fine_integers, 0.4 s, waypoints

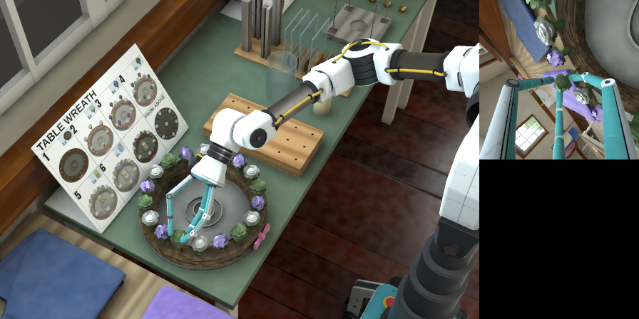R 569 320 892, 1 84 -55, -86 -27 -42, 33, tips 0 -18 198, 25 15 199, -18 11 199. Base. Camera -1 936 2229, 33 -52 -78, -85 -53 -1
56877,32009,89230,-19183,11054,5888,3274,0,-1850,19843,2474,1540,19890,-1754,1095,19851,0,0,0

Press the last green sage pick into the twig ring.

56950,32017,88078,-19182,11052,5874,1793,0,59,19190,-443,-129,18803,1032,-403,18659,0,1,0
